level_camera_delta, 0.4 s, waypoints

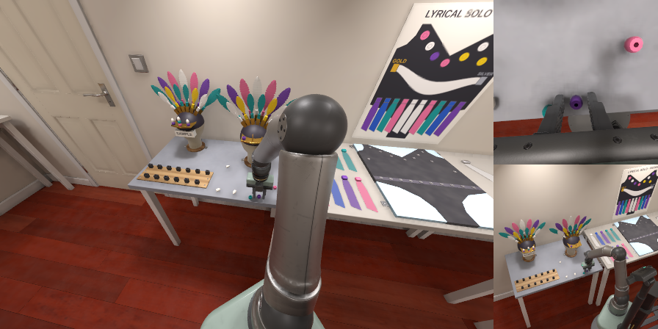R 57 598 491, 0 100 0, 99 0 -16, 32. Base. Head -27 40. Camera 612, 0 64 77, 100 0 0

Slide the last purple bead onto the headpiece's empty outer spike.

R500500500499499500468 B500500500
